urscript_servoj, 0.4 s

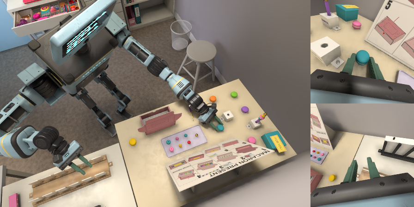R joints 137 84 -91 129 -116 65 52, 531 -380 961, 73 1 -68, 0 -100 -2, 28. L joints 98 7 -40 24 -158 22 19, 875 242 756, 88 -3 -47, -3 -100 0, 36. Torso joints 305. Base. Camera 879 -253 1752, -35 34 -87, 77 64 -6
servoj([2.3867, 1.4611, -1.5907, 2.2485, -2.0243, 1.1384, 0.8992]) # right
rq_move(190) # right
servoj([1.7083, 0.1263, -0.7026, 0.4251, -2.7514, 0.3789, 0.3308]) # left
rq_move(171) # left
set_torso([0.305])
set_base([0.000, 0.000, 0.0000])

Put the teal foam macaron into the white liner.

servoj([2.3907, 1.4610, -1.5874, 2.2485, -2.0198, 1.1423, 0.8971]) # right
servoj([1.6925, 0.2285, -0.7998, 0.6852, -2.7249, 0.6038, 0.4858]) # left
rq_move(172) # left
set_torso([0.303])
